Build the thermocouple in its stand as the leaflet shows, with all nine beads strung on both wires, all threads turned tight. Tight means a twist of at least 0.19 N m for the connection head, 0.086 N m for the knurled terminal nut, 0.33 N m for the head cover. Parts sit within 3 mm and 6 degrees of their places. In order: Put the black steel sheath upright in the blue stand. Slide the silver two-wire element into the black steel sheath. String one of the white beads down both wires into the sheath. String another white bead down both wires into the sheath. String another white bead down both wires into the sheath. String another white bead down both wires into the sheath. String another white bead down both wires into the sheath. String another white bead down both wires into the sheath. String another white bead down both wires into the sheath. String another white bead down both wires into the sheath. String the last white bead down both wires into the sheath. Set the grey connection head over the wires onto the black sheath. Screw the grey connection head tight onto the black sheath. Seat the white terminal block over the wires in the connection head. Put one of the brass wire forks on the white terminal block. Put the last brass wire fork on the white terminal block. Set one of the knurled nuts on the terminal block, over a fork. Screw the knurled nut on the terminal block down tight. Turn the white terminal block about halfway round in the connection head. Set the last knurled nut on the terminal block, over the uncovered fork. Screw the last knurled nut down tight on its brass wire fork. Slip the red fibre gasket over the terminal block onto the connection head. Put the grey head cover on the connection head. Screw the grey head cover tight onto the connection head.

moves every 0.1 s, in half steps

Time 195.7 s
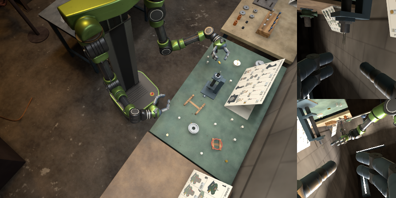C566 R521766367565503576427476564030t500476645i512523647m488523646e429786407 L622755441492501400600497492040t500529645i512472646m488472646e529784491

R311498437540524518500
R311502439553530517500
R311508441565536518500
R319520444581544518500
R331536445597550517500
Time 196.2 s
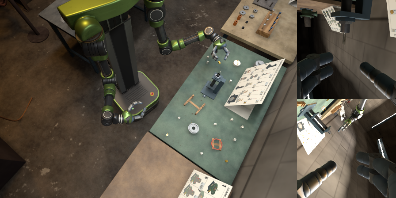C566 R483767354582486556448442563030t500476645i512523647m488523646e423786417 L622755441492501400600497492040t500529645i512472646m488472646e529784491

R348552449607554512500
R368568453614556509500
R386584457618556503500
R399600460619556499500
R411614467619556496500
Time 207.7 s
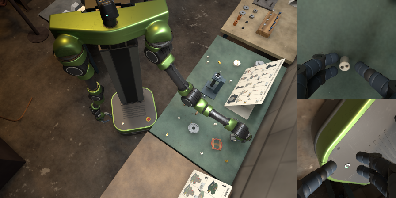C566 R395922383552584514543460581030t500476645i512523647m488523646e401786390 L651817313500600500598500482024t500521645i512480647m488480646e565757368

hold
Lt500496500i500505500m500504500
Lt500495500
Lt500495500i500506500m500504500
Lt500495500i500506500m500504500
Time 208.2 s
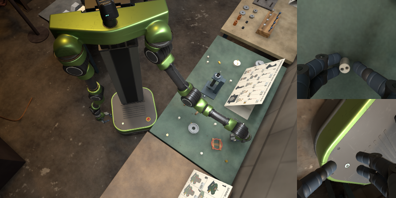C566 R395922383552584514543460581030t500476645i512523647m488523646e401786390 L651818313500600500598500482018t500518645i512483647m488483646e565757368

Lt500495500i500506500m500504500
Lt500495500i500506500m500504500
Lt500495500i500506500m500504500
Lt500501500i500501499m500505500
Lt500497498i500503498m500501499
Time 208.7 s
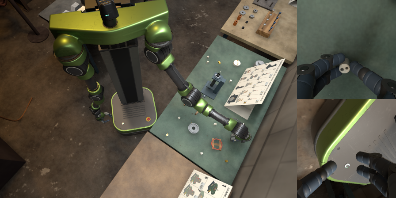C566 R395922383552584514543460581030t500476645i512523647m488523646e401786390 L651818313500600500598500482008t500513646i512489648m488487647e565757368

L498498500t500494497i500505497m500503498
Li500504499m500501499
Lt500496499i500503499
hold
Lm500503499
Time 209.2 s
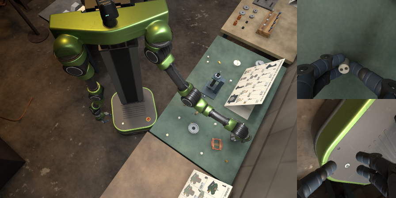C566 R395922383552584514543460581030t500476645i512523647m488523646e401786390 L651818313500600500598500482007t500512645i512489647m488487646e565757368

hold
hold
R500496500e500496500 L498494502
R500486500e500486500 L498484502i500504499e500486498
R500470500e500470500 L498468502t500496499e500470498
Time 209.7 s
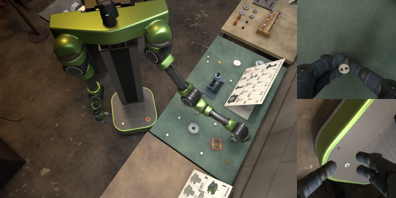C566 R395921383552584514543460581030t500476645i512523647m488523646e402786390 L651817313500600500598500482007t500512645i512489647m488487646e565757368

R498454502e506456501 L498450502e500456498
R498438502e524448500 L498436502e500448498
R500434502e532444499 L498430502t500496498i500504498e500444498
R500438502e522446500 L498436502e500444498
R500444500e508446501 L498440502e500446498
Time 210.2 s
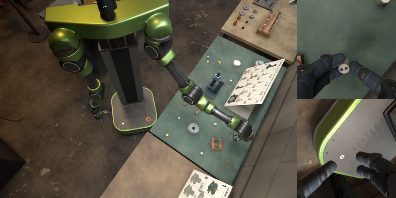C566 R395910383552584514543460581030t500476645i512523647m488523646e406776389 L651806313500600500598500482007t500512645i512490647m488487646e565747368

R498448500e498446500 L498444502e500446498
R498446500e500446500 L498444502m500504499e500446498
R498446502e498446500 L498444502e500444498
R498446502e498446500 L498444502e500444498
R498448502e496446500 L498444502e500444498
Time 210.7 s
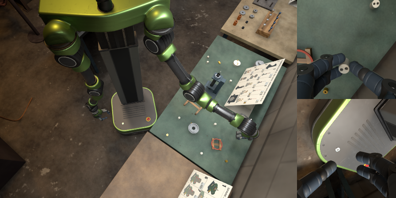C566 R395898383552584514543460581030t500476645i512523647m488523646e406764389 L651794313500600500598500482006t500512645i512490647m488488646e565736368

R498454500e482446500 L498450500e500444498
R500466500e466454501 L498464500e500450498
hold
hold
hold
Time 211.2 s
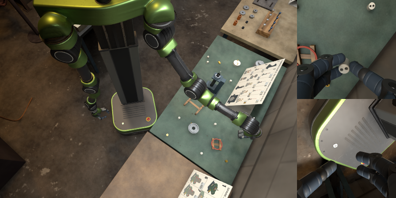C566 R395892383552584514542460581030t500476645i512523647m488523646e401756390 L651788313500600500598500482006t500512645i512490647m488488646e565727368

hold
L494488518
L489482535500496500500
L478472560500494500500
R498500502 L472462582500490500500
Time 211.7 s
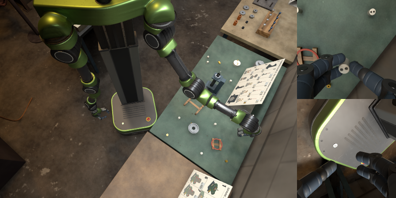C566 R395892383552584514543460581030t500476645i512523647m488523646e401756390 L650786317500600500599500484006t500512645i512490647m488488646e563731371

L464452605500488500500
L458446622502484500500
L455442634502482500500
L452438638502480500500
L452438640502480502500
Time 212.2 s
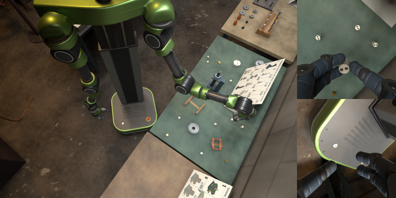C566 R395892383552584514543460581030t500476645i512523647m488523646e401756390 L642776341501600500600499495006t500512645i512490647m488488646e552743385

L452438642502478502500
L452438642502476502500
L452438642502474502500
L452438642502474502500
L452436642502472500500
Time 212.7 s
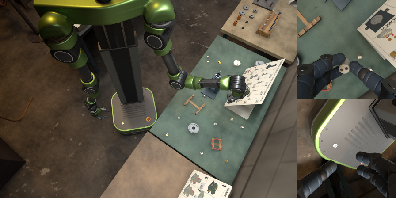C566 R395892383552584514543460581030t500476645i512523647m488523646e401756390 L634764367501600500600499510006t500512645i512490647m488488646e545749396

L452436642500470500500
L452438640500468502500
L455442634502470502500
L460446625502470502500
L465454607502474502500
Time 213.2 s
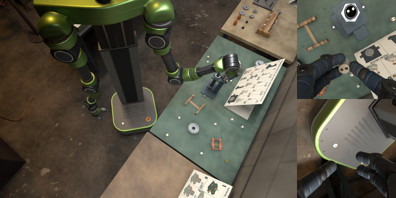C566 R395892383552584514543460581030t500476645i512523647m488523646e401756390 L624752396501600500595499530006t500512645i512490647m488488646e542751404

L471462590502478500500
L477478566502484500500
L486492545502490500500
L492500525
L495500514500496502500i500504499m500504498
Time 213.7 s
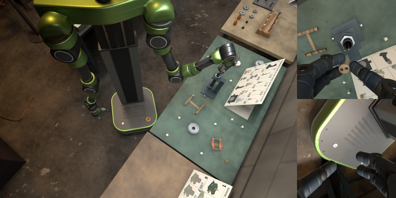C566 R395892383552584514543460581030t500476645i512523647m488523646e401756390 L620747412500600500590499543006t500512645i512490647m488488646e542751408

hold
hold
hold
Lt500497499i500503499m500502499
hold
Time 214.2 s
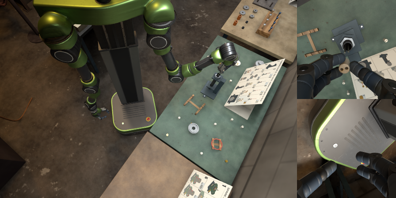C566 R395892383552584514543460581030t500476645i512523647m488523646e401756390 L619747412500600500590500544006t500512645i512490647m488488646e542751408

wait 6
Lm500503499
hold
hold
L498490500
L498480500
L498472500
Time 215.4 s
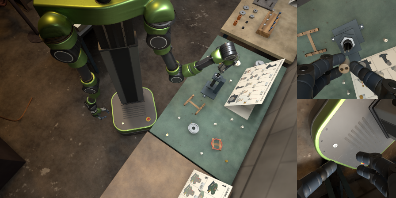C566 R395892383552584514543460581030t500476645i512523647m488523646e401756390 L619745412500600500590500544007t500512645i512490647m488488646e543751408

L498472502i500504499
L498478502t500496499m500504499
hold
hold
hold
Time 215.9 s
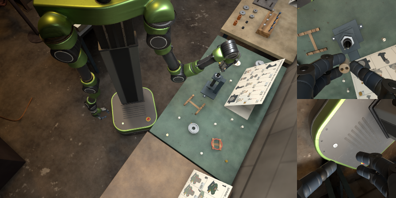C566 R395892383552584514543460581030t500476645i512523647m488523646e401756390 L619742412500600500590500544006t500512645i512490647m488488646e546750408

hold
B498500500
B491501500
B479503500
B466504500
B455505499
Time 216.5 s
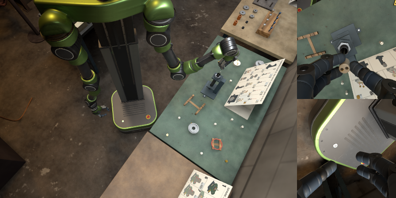C566 R395892391552584515542460581030t500476645i512523647m488523646e401756398 L619742419500600501590500544006t500512645i512490647m488488646e545750416

B447506499
B442507500
B439507500
B438507499
B441507499
